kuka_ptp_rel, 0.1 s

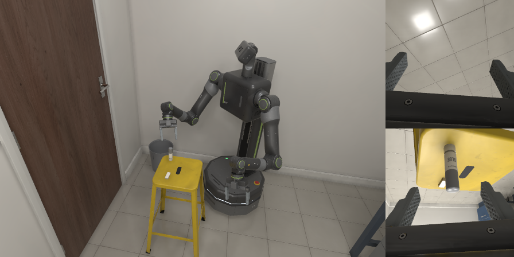R joints 33 6 99 43 -102 -40, 584 -94 777, 27 59 -76, -91 42 0, 80. L joints 8 28 105 6 -102 22, 466 441 643, 19 37 -91, -36 89 29, 110. Torso joints 548. Camera 1212 1014 1660, -50 -68 -53, -82 57 4

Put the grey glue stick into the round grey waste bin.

R: PTP_REL {A1 0.15, A2 0.04, A3 -0.06, A4 0.06, A5 -0.06, A6 0.09}
L: PTP_REL {A1 -0.05, A2 0.12, A3 0.09, A4 0.13, A5 -0.04, A6 0.05}
SET_torso({t1 -2.1})
